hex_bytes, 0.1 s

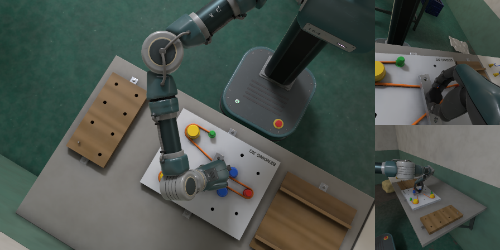R 67 1117 67, -1 100 1, 95 1 32, 27, tips 13 26 124, 24 67 125, 6 68 125, -10 41 57, -22 41 52. Base. Camera 1184, 0 98 18, 100 0 0

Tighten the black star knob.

8007F17F48037F3A9ADF3800800800800800800800800800800800800800800800800800800
